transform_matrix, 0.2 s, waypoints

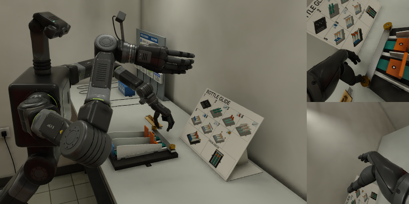R 472 -243 546, 83 54 -11, 54 -84 -8, 96, tips 15 -12 123, 21 106 124, 4 106 125, -13 107 122, -28 104 102. L 517 238 58, 0 0 -100, -92 38 0, 41, tips 7 -21 123, 24 -77 126, 7 -77 125, -10 -41 66, -21 -39 59. Base. Camera 275 -1139 721, 13 93 -35, 99 -13 2
right matrix: 0.138 0.536 0.833 0.472 -0.009 -0.840 0.543 -0.243 0.990 -0.083 -0.111 0.546; gripper: 0.096; thumb: 0.015 -0.012 0.123; index: 0.021 0.106 0.124; middle: 0.004 0.106 0.125; ring: -0.013 0.107 0.122; little: -0.028 0.104 0.102
left matrix: -0.384 -0.923 0.000 0.517 -0.923 0.384 -0.002 0.238 0.002 -0.001 -1.000 0.058; gripper: 0.041; thumb: 0.007 -0.021 0.123; index: 0.024 -0.077 0.126; middle: 0.007 -0.077 0.125; ring: -0.010 -0.041 0.066; little: -0.021 -0.039 0.059
base: 0.000 0.000 0.000

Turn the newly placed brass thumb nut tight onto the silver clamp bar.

right matrix: 0.134 0.537 0.833 0.471 -0.010 -0.840 0.543 -0.243 0.991 -0.081 -0.107 0.547
left matrix: -0.327 -0.945 -0.001 0.509 -0.945 0.327 -0.002 0.230 0.002 0.000 -1.000 0.058; gripper: 0.043; thumb: 0.019 -0.019 0.125; ring: -0.010 -0.041 0.065
base: 0.000 -0.001 0.000
